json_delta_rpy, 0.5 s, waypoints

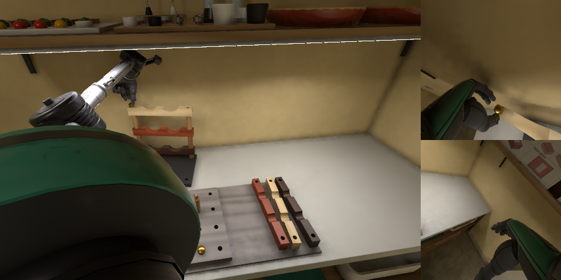R 464 -92 423, 0 0 -100, 100 0 0, 96, tips 15 -12 123, 21 106 124, 4 106 125, -13 107 122, -28 104 102. L 223 899 313, -3 16 -99, 21 -96 -17, 27, tips 15 -26 124, 23 -68 126, 6 -68 125, -10 -41 64, -22 -40 58. Base. Head 56 33. Camera 58 74 615, 47 69 -55, 82 -57 -1

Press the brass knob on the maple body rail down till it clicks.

{"right": {"position": {"x": -0.5, "y": -0.5, "z": -0.7}, "rotation": {"roll": -0.1, "pitch": -0.1, "yaw": 0.0}}, "left": {"position": {"x": -0.1, "y": -0.1, "z": 0.1}, "grip": 0.11, "thumb": {"thumb_x": 0.1, "thumb_y": -8.0, "thumb_z": 0.0}, "index": {"index_x": 0.9, "index_y": 11.0, "index_z": 0.1}, "middle": {"middle_x": 0.0, "middle_y": 9.2, "middle_z": 0.1}, "ring": {"ring_x": 0.0, "ring_y": 0.8, "ring_z": 1.2}, "little": {"little_x": 0.6, "little_y": 0.5, "little_z": 1.0}}, "base": {"forward": 0.3, "left": -0.5, "turn_left": 0.0}, "head": {"pan": -0.6, "tilt": 0.0}}
